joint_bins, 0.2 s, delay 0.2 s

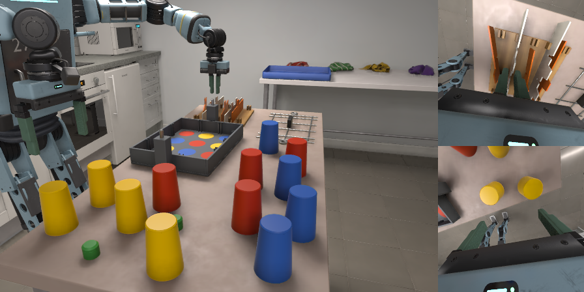R joints 111 57 -114 98 -85 76 -135, 458 -346 161, 0 0 -100, -8 -100 0, 110. L joints 103 51 -117 73 -80 70 -69, 516 431 103, -1 0 -100, 100 4 -1, 14. Torso joints 516. Base. Camera 961 -816 386, -30 88 -37, 95 32 -1

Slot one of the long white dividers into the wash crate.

128 128 128 128 128 128 128 255 127 119 130 137 125 126 148 32 128 128 128 128
